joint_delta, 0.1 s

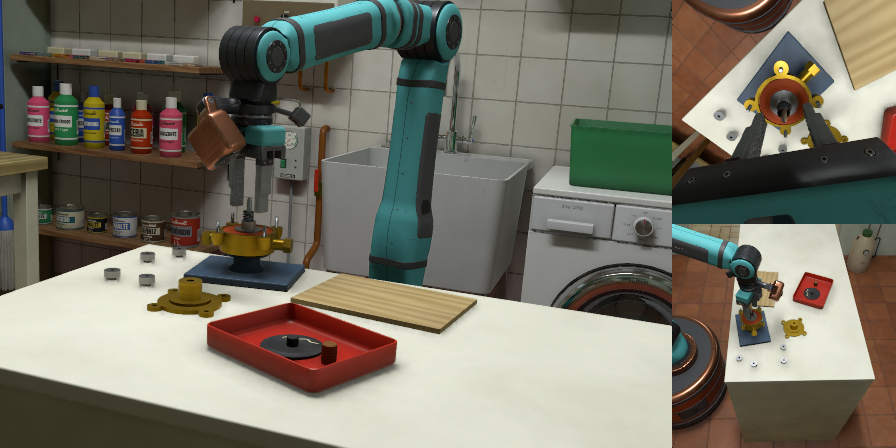R joints 1 -12 114 0 78 11, 529 -10 120, 0 0 -100, 22 98 0, 50. Camera 1495 763 351, -83 -52 -21, -54 84 6

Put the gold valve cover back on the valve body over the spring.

R500499492500509500500
